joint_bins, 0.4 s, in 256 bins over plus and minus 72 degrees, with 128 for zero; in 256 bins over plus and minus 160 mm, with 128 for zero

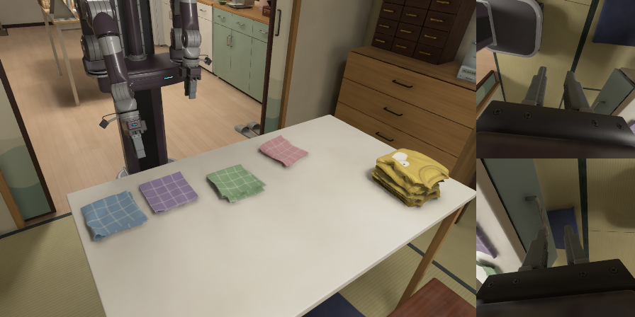R joints 1 9 70 73 25 2 -115, 502 -191 776, 43 1 -90, -90 0 -43, 29. L joints -16 16 2 140 13 19 -86, 317 98 881, 3 -8 -100, 100 1 3, 31. Torso joints 626. Base. Camera 1499 -428 1420, -69 46 -56, 53 85 4

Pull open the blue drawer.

127 120 166 93 82 119 174 80 128 131 123 131 129 127 127 83 129 128 128 128
